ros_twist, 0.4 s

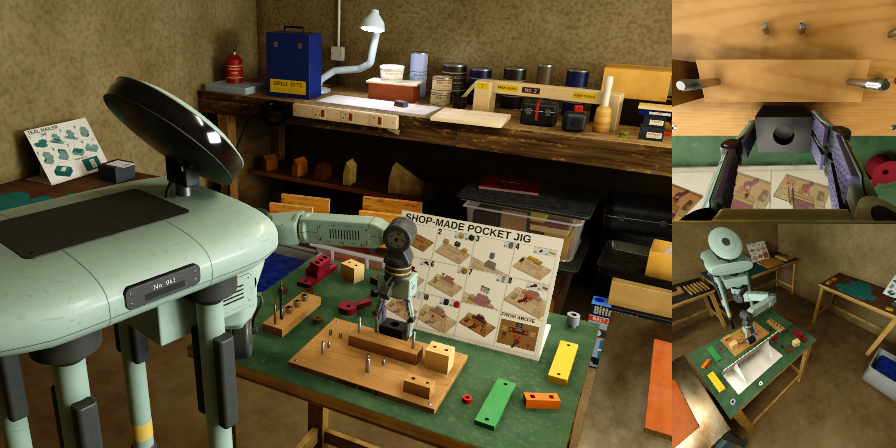R 674 -88 892, 0 0 -100, -25 97 0, 63. Base. Camera -436 -889 1691, 69 62 -36, 68 -74 2

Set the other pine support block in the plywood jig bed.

twist: {linear: {x: -0.001, y: 0.000, z: 0.033}, angular: {x: 0.00, y: 0.00, z: 0.00}}
gripper: {position: 0.074}
cmd_vel: {linear: {x: 0.000, y: 0.000}, angular: {z: 0.000}}
